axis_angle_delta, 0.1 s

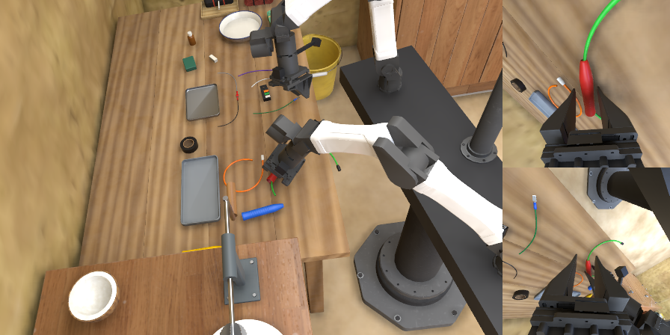R 315 -345 127, 6 35 -93, -50 82 28, 32. L 437 -197 23, 41 -26 -87, -58 67 -47, 39. Camera 575 541 1088, -4 -58 -81, -95 26 -14

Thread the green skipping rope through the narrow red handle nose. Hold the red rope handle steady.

left position: -0.4 0.5 1.7; rotation: 0.94 0.30 0.18 0.2
